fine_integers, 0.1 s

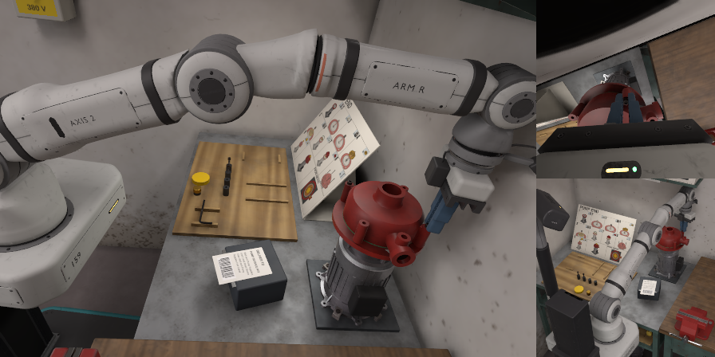R 798 -5 289, -1 0 -100, -17 -99 0, 9. Base. Camera 507 -429 637, 1 82 -58, 99 7 11
79849,-528,28922,-31275,2692,93,856,0,0,0

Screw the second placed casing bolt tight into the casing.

79752,-858,28886,-29670,10460,39,32,2,2,0
